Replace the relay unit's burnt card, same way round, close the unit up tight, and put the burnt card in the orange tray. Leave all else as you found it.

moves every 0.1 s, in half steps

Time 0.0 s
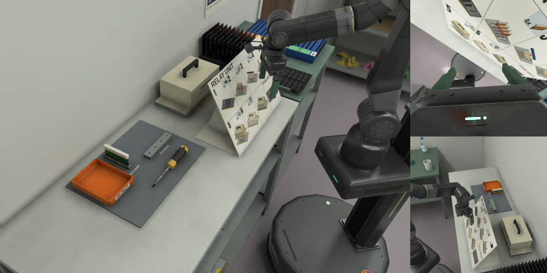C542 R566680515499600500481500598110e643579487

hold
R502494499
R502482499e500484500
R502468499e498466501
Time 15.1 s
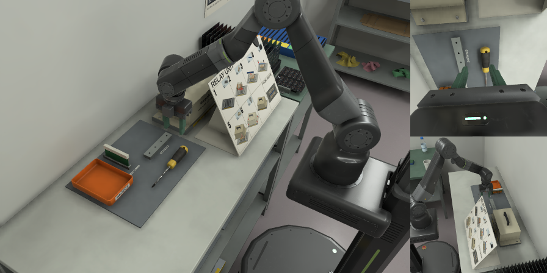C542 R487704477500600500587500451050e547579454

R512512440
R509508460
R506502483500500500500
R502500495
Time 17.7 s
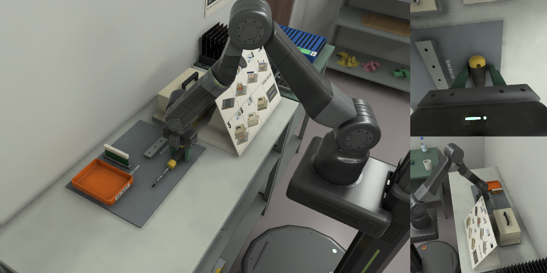C542 R492731476500600500587500450050e534593455

R503506501
hold
hold
R501504502
R503508501
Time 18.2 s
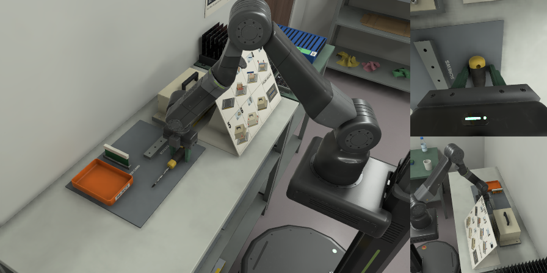C542 R492732476500600500587500451049e534594455

hold
hold
R503500501
R503496501499500498496
R503494501
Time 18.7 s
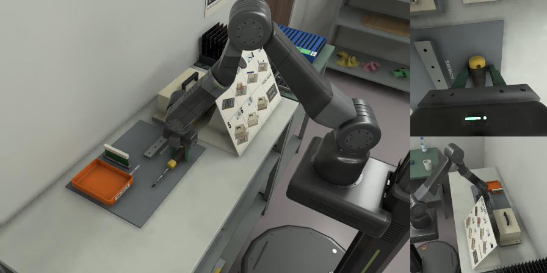C542 R492732476500600500587500451050e534594455

hold
R502496499500500500496
hold
R502498499501500502496
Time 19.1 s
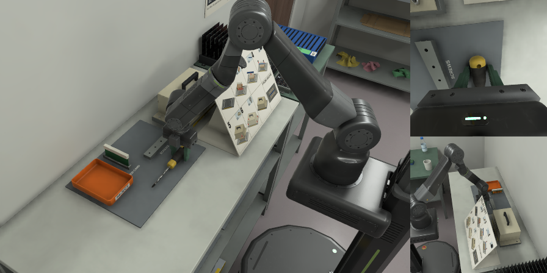C542 R491731476500600500587500451042e534593455

hold
R502498499500500500496
hold
R503498501500500500496
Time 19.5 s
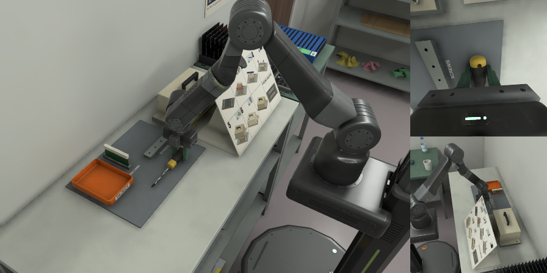C542 R491731476500600500587500451034e534593455

R503498501
hold
hold
R502498499500500500496
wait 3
R503480503
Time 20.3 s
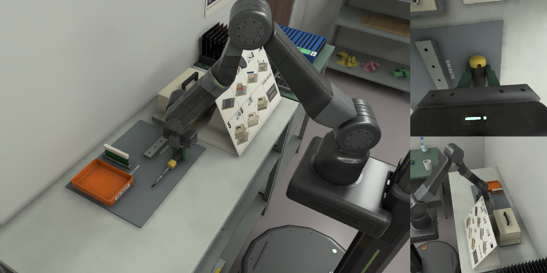C542 R491731476500600500587500451033e534593454

R508458505501504497500
R529444521507520485500
R550438537512534470500
R556436543520544461500
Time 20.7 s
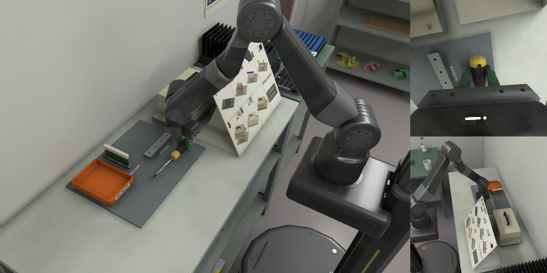C542 R497721480512599504579493439033e539588455

R551434541525548459500
R542434534532548459500
R532434529534546460500
R518440521537540463500
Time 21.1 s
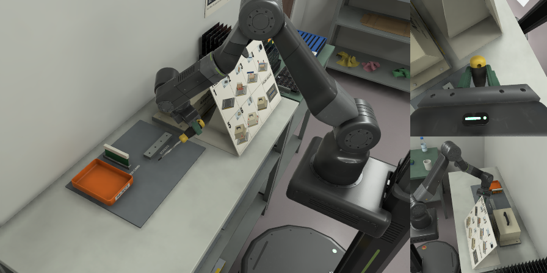C542 R505709487539591513554489417033e539588455

R505454513535534468500
R488482502524524478500
R477508496513512489500
R476518494507504495500
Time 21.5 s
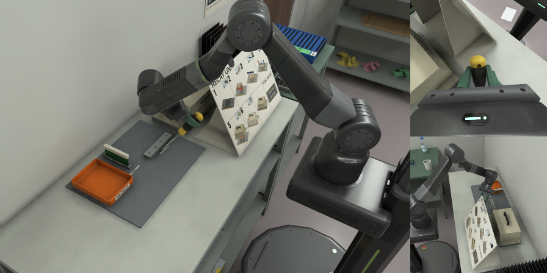C542 R504702488560577520533499405033e532595454

R480514492500502500500
R478498491495500510500
R469480490493500522500
R461468487490500531500
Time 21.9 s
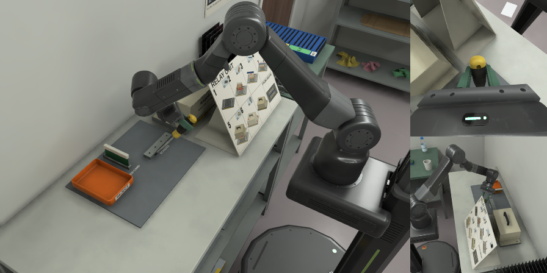C542 R498702486556581519532500405033e532595453

R454466485489500534500
R451470484489500534500
R445474484490502536500
R443478483490502538500
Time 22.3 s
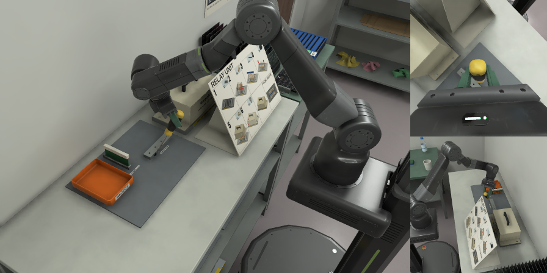C542 R489697483538592512533499406032e538588453

R443482483490502536500
R443488483490502536500
R442492481490500536500
R451496484492500531500
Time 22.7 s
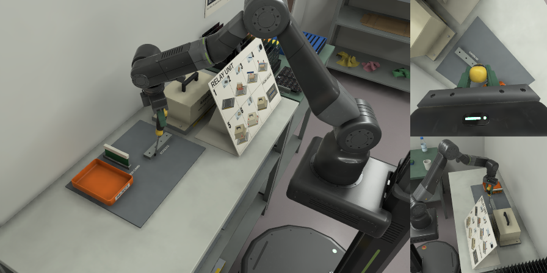C542 R475693478511599503532499405032e542585453

R464500490494500524500
R482500496497500516500
hold
hold
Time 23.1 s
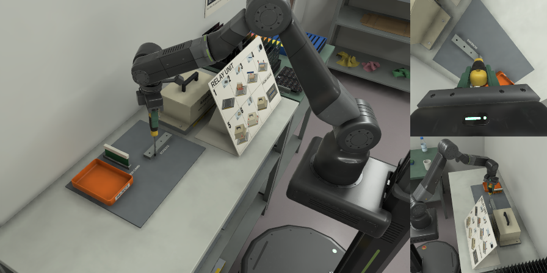C542 R470693477501600499532499405032e543584453

hold
R501492502503500501490
R501482502503500501490
R503470501501500502490
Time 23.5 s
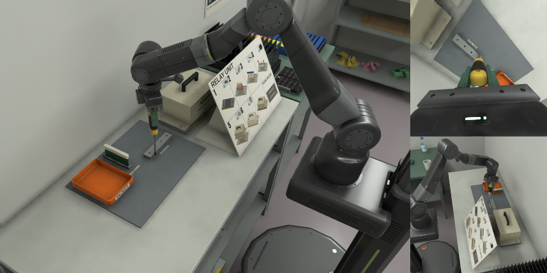C542 R469692477501600499532499405032e543583453

R503466503
R512466515501494502500
R522470530500484500500
R538478556500468500500
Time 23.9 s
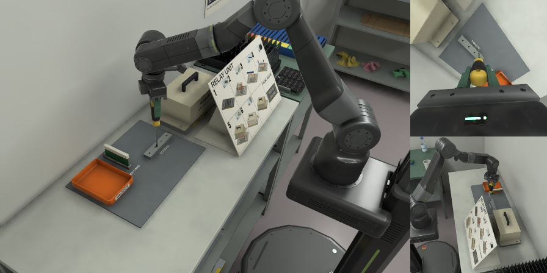C542 R471685480500600500537500407032e547580454

R551486581500454500500
R558488594500448500500
R560488593500448500500
R558488589500450500500
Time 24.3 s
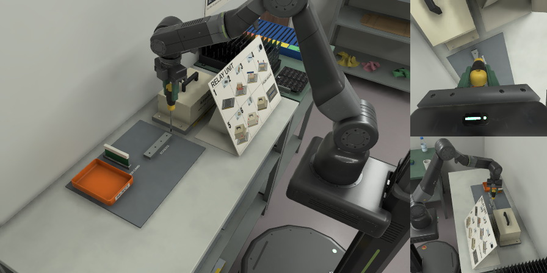C542 R484682501500600500571500430031e553576463

R554490582500454500500
R540492562502464499500
R525494540502476499500
R513496519500488500500
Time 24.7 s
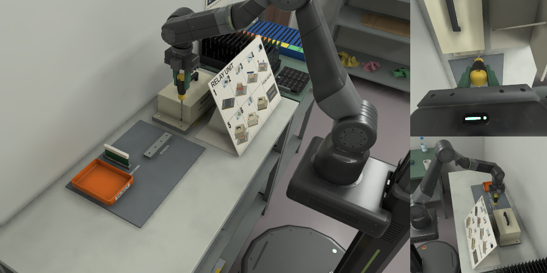C542 R491681513500600500586500448031e557575469

R506498504500496500500
R502498499
hold
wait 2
R501498497
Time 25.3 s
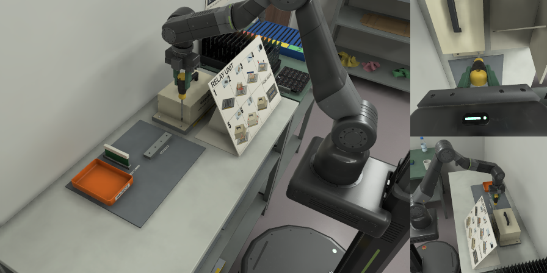C542 R491681513500600500586500449031e557575469

hold
hold
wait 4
R499512498500496500500
R497524497500494500500
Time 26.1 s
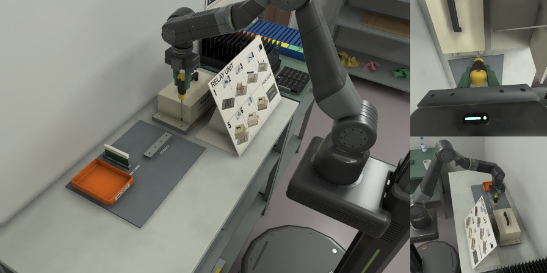C542 R491681513500600500586500449031e557575469

R497524497500496500500
R499516498500498500500
R502512499
R502510499
